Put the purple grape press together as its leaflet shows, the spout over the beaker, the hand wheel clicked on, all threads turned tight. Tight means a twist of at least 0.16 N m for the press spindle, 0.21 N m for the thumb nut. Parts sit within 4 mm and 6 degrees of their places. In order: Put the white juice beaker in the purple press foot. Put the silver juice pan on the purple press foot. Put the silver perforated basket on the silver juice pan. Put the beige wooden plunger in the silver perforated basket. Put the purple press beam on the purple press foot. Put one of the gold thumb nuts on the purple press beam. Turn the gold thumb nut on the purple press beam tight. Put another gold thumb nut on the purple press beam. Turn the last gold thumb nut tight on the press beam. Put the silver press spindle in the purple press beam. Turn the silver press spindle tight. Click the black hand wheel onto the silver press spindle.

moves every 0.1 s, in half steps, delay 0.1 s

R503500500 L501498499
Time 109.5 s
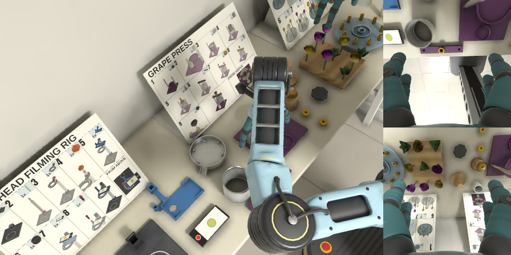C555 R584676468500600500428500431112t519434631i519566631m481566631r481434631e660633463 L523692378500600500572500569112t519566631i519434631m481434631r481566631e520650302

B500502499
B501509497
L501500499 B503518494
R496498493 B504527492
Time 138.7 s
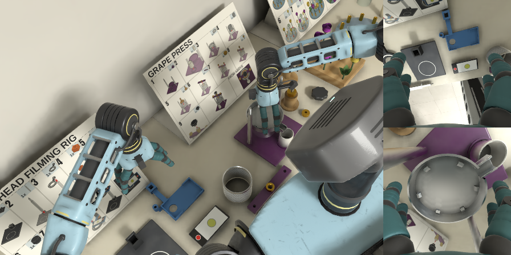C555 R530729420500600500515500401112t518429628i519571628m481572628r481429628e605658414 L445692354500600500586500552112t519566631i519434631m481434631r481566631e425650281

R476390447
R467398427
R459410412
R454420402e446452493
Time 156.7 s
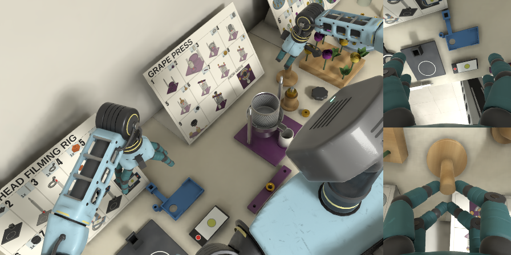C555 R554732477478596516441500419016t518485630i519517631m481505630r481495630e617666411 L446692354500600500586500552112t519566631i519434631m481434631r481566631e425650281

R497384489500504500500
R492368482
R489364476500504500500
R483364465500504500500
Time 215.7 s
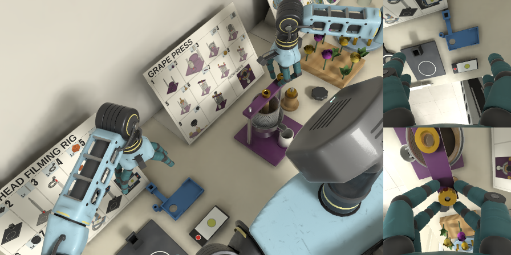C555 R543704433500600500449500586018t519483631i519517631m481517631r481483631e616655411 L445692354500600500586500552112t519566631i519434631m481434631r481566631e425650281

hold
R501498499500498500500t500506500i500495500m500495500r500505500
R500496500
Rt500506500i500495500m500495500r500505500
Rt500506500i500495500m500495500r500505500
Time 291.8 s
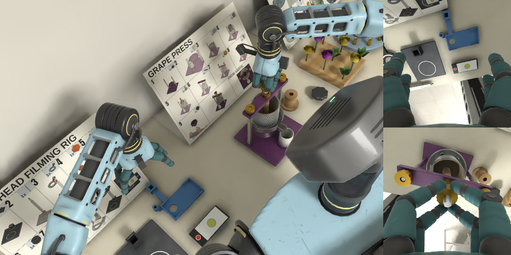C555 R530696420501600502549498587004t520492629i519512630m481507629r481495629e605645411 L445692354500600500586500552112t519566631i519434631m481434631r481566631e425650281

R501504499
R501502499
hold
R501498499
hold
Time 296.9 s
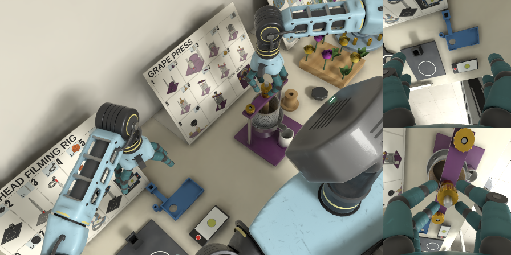C555 R529697420502600499593498464024t519479631i519520631m481520631r481480631e604642410 L445692354500600500586500552112t519566631i519434631m481434631r481566631e425650281

R503500497500354503500
R501500499501354501500
R501500499500354500500
R501500499500354500500
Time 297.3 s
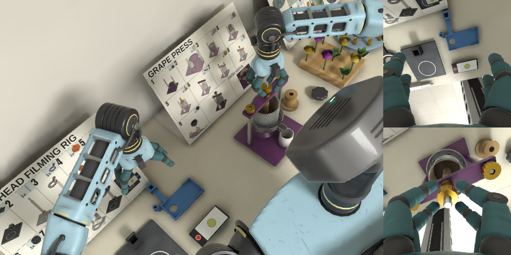C555 R529697420501600501589498546024t519479631i519520631m481520631r481480631e605644411 L445692354500600500586500552112t519566631i519434631m481434631r481566631e425650281

R501500499500354500500e503510503
R503498500500354500500
R503498500500356500500
R504498498500356500500
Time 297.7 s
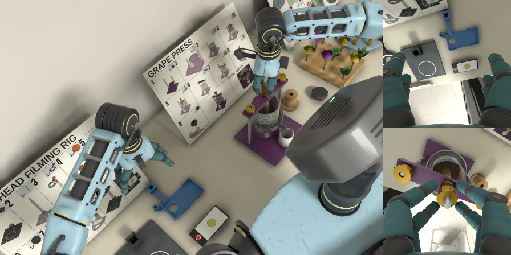C555 R529697420501600502524498597024t519479631i519520631m481520631r481480631e605646412 L445692354500600500586500552112t519566631i519434631m481434631r481566631e425650281

R501500499499354501500e503514503
R501500499500354500500
R501500499500354500500
R501498499500362500500e501506501
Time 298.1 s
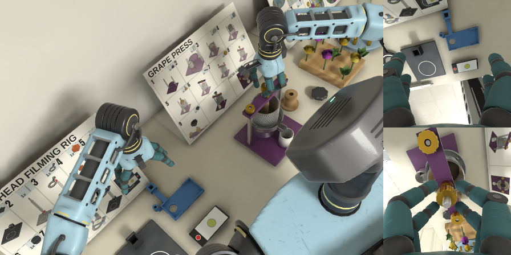C555 R529697420499600501443498582024t519479631i519520631m481520631r481480631e606649412 L445692354500600500586500552112t519566631i519434631m481434631r481566631e425650281

R503500497500400500500
R501498499500446500500
hold
hold
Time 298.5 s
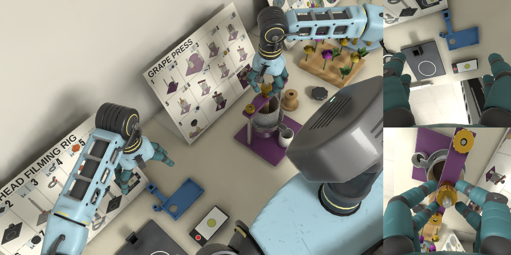C555 R529697420498600501409498542024t519479631i519520631m481520631r481480631e606650412 L445692354500600500586500552112t519566631i519434631m481434631r481566631e425650281

hold
hold
R503500497499500499500t500505500i500495500m500495500r500506500
R503500497500498497500
R503500497500500497500t500505500i500495500m500495500r500506500
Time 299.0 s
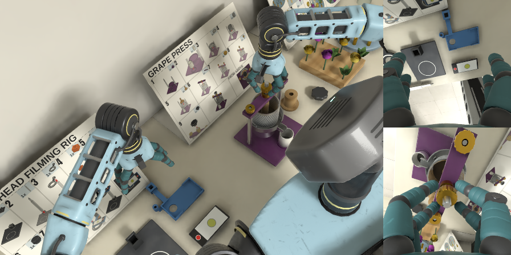C555 R529697420499600500409499541020t519482631i519518631m481518631r481482631e606650412 L445692354500600500586500552112t519566631i519434631m481434631r481566631e425650281

Rt500505500i500495500m500495500r500506500
R503498500t500505500i500495500m500495500r500506500
R503498500500506500500t500505500i500495500m500499500r500501500
R501498499500546500500t500502500i500499500m500499500r500503499
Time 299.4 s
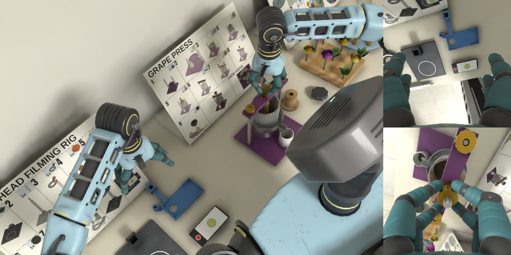C555 R530697420500600500409500541009t519488632i519513632m481514632r481487632e606650412 L445692354500600500586500552112t519566631i519434631m481434631r481566631e425650281

R501500499500592500500t500505497i500491496m500491496r500510495
R501500499500626500500t500509495i500485493m500484493r500516493
R501500499500640500500t499510495i500483492m500482492r500518492e500490497
R501498499500644500500t499511495i500482491m500482491r500520490
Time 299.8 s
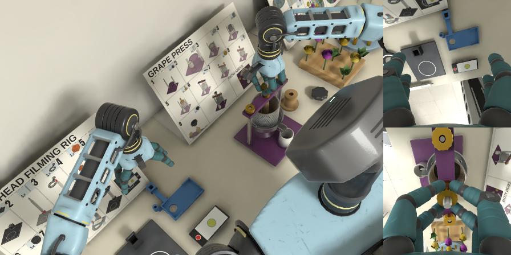C555 R530698420500600500441500580004t519491630i519510631m481511630r481489631e605649412 L445692354500600500586500552112t519566631i519434631m481434631r481566631e425650281

R501498499500646500500t499512495i500481490m500481491r500521489
R501498499501646501500
R501498499501646501500e500488497
R501498499501646501500
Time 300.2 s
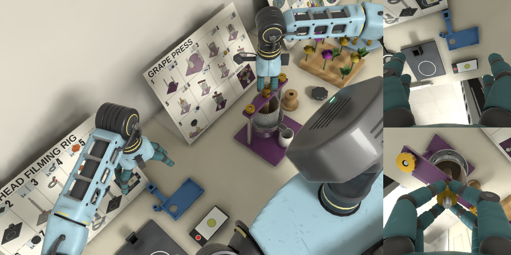C555 R529698420500600500521500598002t519492630i519510630m481510630r481490631e605648412 L445692354500600500586500552112t519566631i519434631m481434631r481566631e425650281

R501498499500646500500
R503498497500646500500e498484496
R503498497500646500500
R503498497500646500500
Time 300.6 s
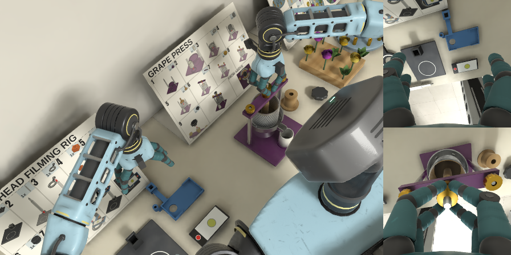C555 R529698420500600500587500549002t519492630i519510630m481510630r481490631e606646411 L445692354500600500586500552112t519566631i519434631m481434631r481566631e425650281

R503498497500646500500e497482494
R503498497501646499500
R503498497501646499500
R503498497500646500500
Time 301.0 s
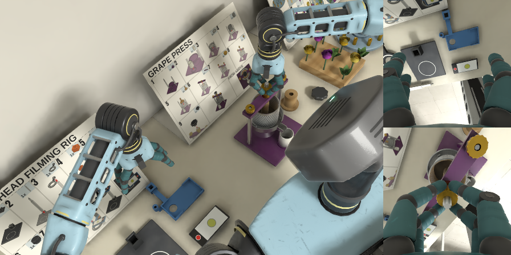C555 R529698420500600500595500468002t519492630i519510630m481510630r481490631e606643410 L445693354500600500586500552112t519566631i519434631m481434631r481566631e425650281

R503498497500646500500
R501498499500646500500e496480493
R501498499500646500500
R501498499500646500500
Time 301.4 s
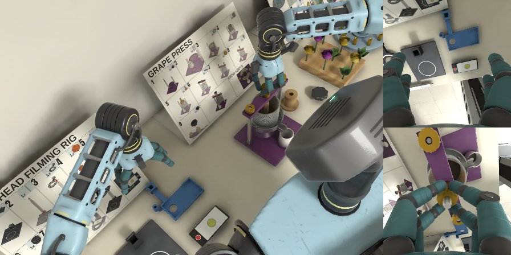C555 R530698420500600500538500408002t519492630i519510630m481510630r481490631e606641410 L445692354500600500586500552112t519566631i519434631m481434631r481566631e425650281

R503498497500648500500
R503498497500648500500
R501498499500646500500e491478492
R501498499500646500500
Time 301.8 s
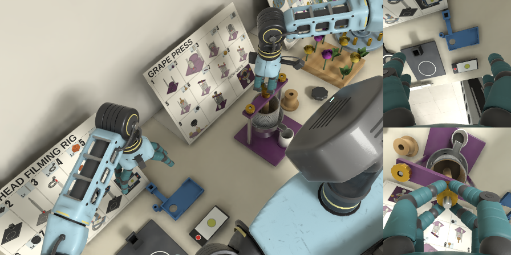C555 R530698420500600500446500416002t519492630i519510630m481510630r481490631e605637408 L445692354500600500586500552112t519566631i519434631m481434631r481566631e425650281

R501498499500638500500
R501498499500600500500
hold
hold
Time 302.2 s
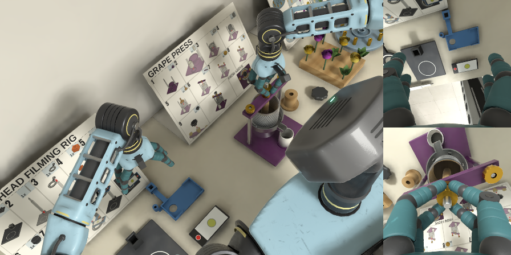C555 R530698420500600500408500461002t519492630i519510630m481510630r481490631e605634407 L445692354500600500586500552112t519566631i519434631m481434631r481566631e425650281

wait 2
Rt499507497i500487494m500487494r500515493
Rt499505498i500489495m500489496r500512495
Rt499499500i500497498m500497498r500504498
Rt499491501i500506500m500506500r500494500
Rt499489501i500509501m500509501r500490500
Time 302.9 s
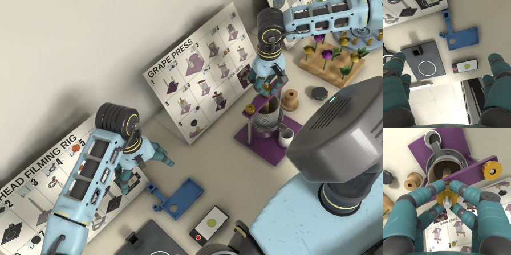C555 R530698420500600500406500465005t519490630i519511630m481511630r481489631e605634407 L445692354500600500586500552112t519566631i519434631m481434631r481566631e425650281

R501498499500476500500t499490501i500510501m500510501r500490500
R503498497500430500500i500508500r500492500
R503500497500390500500t500499500i500503500m500503500r500497500
R501500499500366500500m500500499r500500501e500516508
